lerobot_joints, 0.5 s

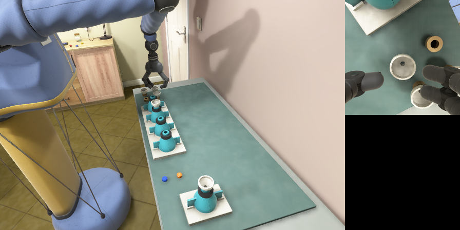R joints 98 0 -113 104 -66 2 43, 593 186 93, 0 -1 -100, -87 50 0, 51, tips 0 -37 161, 15 36 163, -15 36 163. Torso joints 765. Base. Camera 551 -953 668, 9 81 -58, 99 -16 -6
{"j1.pos": 97.6, "j2.pos": -0.3, "j3.pos": -113.4, "j4.pos": 103.9, "j5.pos": -66.3, "j6.pos": 1.9, "j7.pos": 42.8, "grip.pos": 34, "thumb_x.pos": 0.0, "thumb_y.pos": -37.3, "thumb_z.pos": 161.0, "index_x.pos": 15.2, "index_y.pos": 36.2, "index_z.pos": 163.1, "middle_x.pos": -15.2, "middle_y.pos": 36.4, "middle_z.pos": 162.8, "t1.pos": 764.5, "forward.pos": 0.0, "left.pos": 0.0, "turn_left.pos": 0.0}

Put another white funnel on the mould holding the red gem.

{"j1.pos": 96.5, "j2.pos": -0.3, "j3.pos": -114.1, "j4.pos": 103.7, "j5.pos": -65.6, "j6.pos": 0.3, "j7.pos": 42.6, "grip.pos": 33, "thumb_x.pos": 0.0, "thumb_y.pos": -36.8, "thumb_z.pos": 160.9, "index_x.pos": 15.2, "index_y.pos": 37.0, "index_z.pos": 163.6, "middle_x.pos": -15.2, "middle_y.pos": 36.4, "middle_z.pos": 162.8, "t1.pos": 764.6, "forward.pos": 0.0, "left.pos": 0.0, "turn_left.pos": 0.0}
